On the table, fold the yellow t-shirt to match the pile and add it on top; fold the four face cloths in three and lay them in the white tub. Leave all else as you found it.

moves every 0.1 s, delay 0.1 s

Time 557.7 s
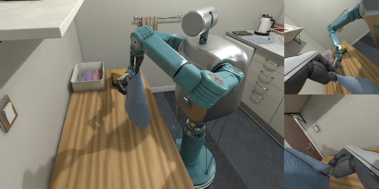C534 R477635458531532411405503468000t516539625i521552626m503548626e498589572 L493591438495599510534511406000t512458624i522451625m504452626e550572365

R494494513507493503500 L497504496501486501500
R495492512507493504500 L497503496501486501500
R496491512508493504500 L498503496500486501500
R496491511510494504500 L498505496500486501500
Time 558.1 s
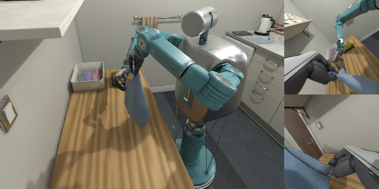C534 R475632464538542418409503459000t516539625i521552626m503547626e501587577 L492592436491599510552513416000t512458624i522451625m504452626e554571362

R496491510511495505500 L498506496501486501500
R497491510511496506500 L498505496501486501500
R497491510511496506500 L498505496501487501500
R498491509512497506500 L498505497501487501500
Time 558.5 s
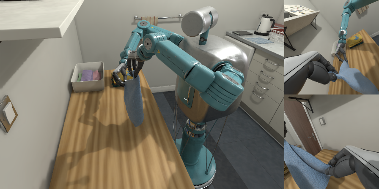C534 R473629469541557429412503453000t516539625i521552626m503547626e503578578 L491595435488599509568515428000t513458624i522451625m504453626e557570360

R498491508512498507500 L498506496500487501500
R499491508512498507500 L498506496500487501500e506493499
R499491508513498507500e508473492 L498506496501487500500
R499491507513499507500e508475491 L498506497501488500500
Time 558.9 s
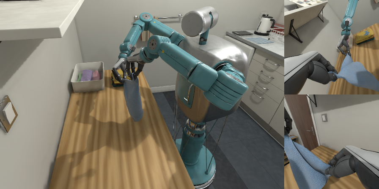C534 R473625473537572441414503450000t517539625i521552626m503547626e506565575 L490597433485599507580516442000t513458624i522451625m504453626e560569359

R499492506512500507500e509476490 L498507496500488501500
R500492505511501508500e510476490 L499507496500488501500
R501492505511501509500e510478490 L499507497500488500500
R501492505511501509500e510479490 L498507497500489500500
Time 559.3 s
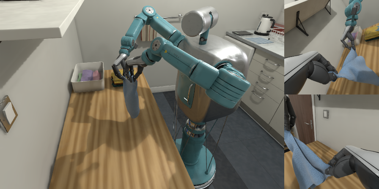C534 R472622477528585455413503450000t517539625i521552626m503547626e510554571 L489600432483598506589518458000t513458624i522451625m504453626e561567359

R501493505511502508500e510481490 L498507497501489501500
R500492504511503509500e509484492 L498507496501488501500
R501492504510503510500e508488494 L498508496500488501500
R502492504509503510500e506491495 L498508497500488501500
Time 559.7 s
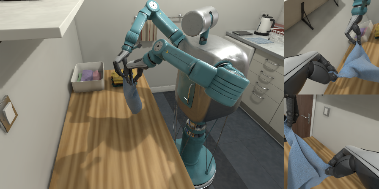C534 R472619479515594469412499453000t517539625i521552626m503547626e514546567 L488604430482598504595519474000t513458624i522451625m504453626e560566360

R502493504509503510500e504494496 L498509497500488500500
R502492503509504510500e502496496 L498509496500488500500
R502493502508505510500e501497495 L498510495500488500500
R503493502507505511500e500498495 L498511495500488500500
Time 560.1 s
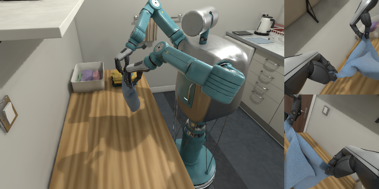C534 R472616481499598481410491458000t517539625i521552626m503547626e516543565 L487607429480598502598520491000t514458624i522451625m504453626e557566362

R503493502506505511500e499499495 L498511495500488500500
R502494502505504509500e498500496 L499509496500490500500
R501496501503503506500e497501497 L500506497500493500500
R501498501502502503500 L500504498500496500500
